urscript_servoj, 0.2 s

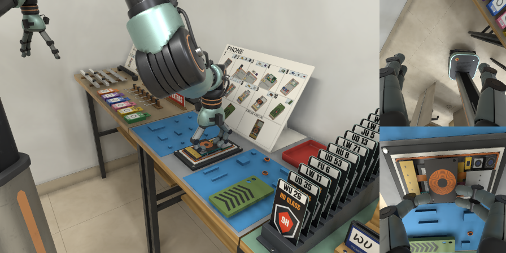R joints -17 27 92 26 -74 41, 313 -391 812, 1 -1 -100, 77 -64 1, 39, tips 0 -28 129, 12 28 131, -12 28 131. L joints 14 20 102 21 -115 95, 469 332 1027, 0 0 -100, 0 -100 0, 126, tips 0 75 145, 12 -74 147, -12 -74 147. Torso joints 890. Base. Camera -427 -546 1283, 85 26 -46, 29 -96 0
servoj([-0.3041, 0.4669, 1.6105, 0.4559, -1.2942, 0.7187]) # right
rq_move(176) # right
set_thumb([0.000, -0.028, 0.129]) # right
set_index([0.012, 0.028, 0.131]) # right
set_middle([-0.012, 0.028, 0.131]) # right
servoj([0.2378, 0.3438, 1.7886, 0.3720, -2.0123, 1.6518]) # left
rq_move(0) # left
set_thumb([0.000, 0.075, 0.145]) # left
set_index([0.012, -0.074, 0.147]) # left
set_middle([-0.012, -0.074, 0.147]) # left
set_torso([0.890])
set_base([0.000, 0.000, 0.0000])

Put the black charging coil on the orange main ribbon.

servoj([-0.3144, 0.4509, 1.6047, 0.4279, -1.2575, 0.7194]) # right
rq_move(206) # right
set_thumb([0.000, -0.026, 0.129]) # right
set_index([0.012, 0.026, 0.130]) # right
set_middle([-0.012, 0.026, 0.130]) # right
set_base([0.000, 0.000, -0.0001])
